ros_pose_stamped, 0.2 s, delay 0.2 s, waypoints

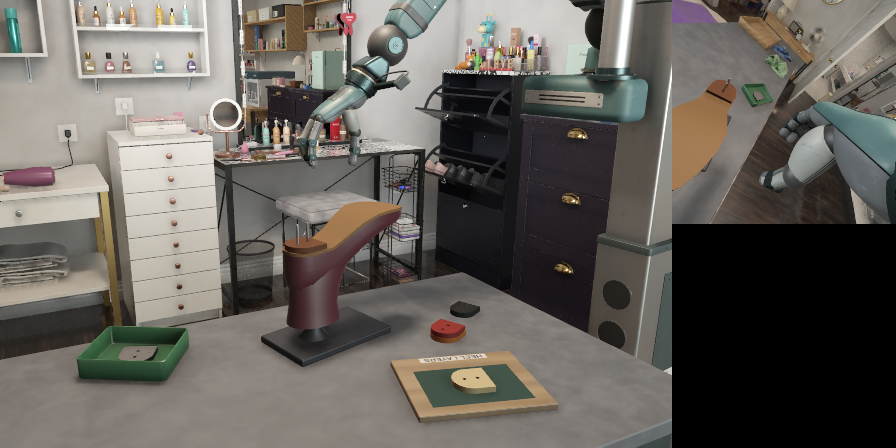R 193 636 289, 0 1 -100, 23 97 1, 61, tips 15 9 124, 22 85 126, 4 85 125. Base. Camera -752 1256 473, 80 -53 -26, -55 -83 -1
pose: {position: {x: 0.1932, y: 0.6362, z: 0.2887}, orientation: {x: 0.116, y: 0.993, z: 0.006, w: 0.001}}
gripper: {position: 0.0612}
thumb: {thumb_x: 0.0153, thumb_y: 0.0087, thumb_z: 0.1244}
index: {index_x: 0.0215, index_y: 0.0852, index_z: 0.1255}
middle: {middle_x: 0.0044, middle_y: 0.0847, middle_z: 0.1251}
base: {forward: 0.0000, left: 0.0000, turn_left: 0.000}

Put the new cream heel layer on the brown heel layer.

pose: {position: {x: 0.1942, y: 0.6368, z: 0.2882}, orientation: {x: 0.118, y: 0.993, z: 0.006, w: 0.001}}
gripper: {position: 0.0618}
thumb: {thumb_x: 0.0155, thumb_y: 0.0090, thumb_z: 0.1244}
index: {index_x: 0.0215, index_y: 0.0860, index_z: 0.1255}
middle: {middle_x: 0.0044, middle_y: 0.0845, middle_z: 0.1250}
base: {forward: -0.0243, left: 0.0003, turn_left: -0.027}
